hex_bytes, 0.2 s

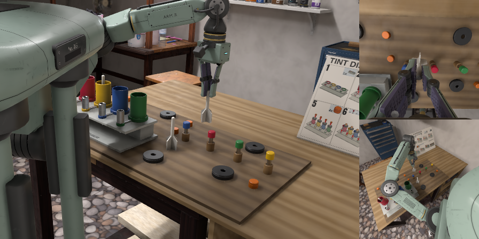R 110 324 1081, 0 100 1, 78 0 -63, 9. Base. Camera 498, 2 36 93, 100 -6 0

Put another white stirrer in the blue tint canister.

7916526977EA7F17D0F48800800800
